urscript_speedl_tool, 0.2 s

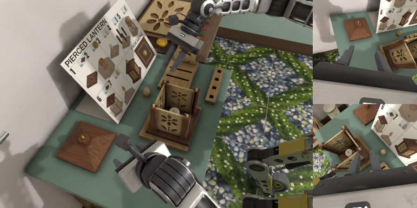R 35 550 572, -49 74 -46, -68 0 73, 26. L -80 537 241, -47 70 54, 75 0 66, 58. Base. Camera 746, -2 80 60, 100 2 0

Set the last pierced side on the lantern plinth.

speedl(in_tool([-0.097, 0.058, -0.076, -0.47, 0.00, 0.52]), a=5) # right
rq_move(194) # right
speedl(in_tool([0.000, 0.000, 0.000, 0.00, 0.00, 0.00]), a=5) # left
rq_move(121) # left
set_base([0.000, 0.000, 0.00])
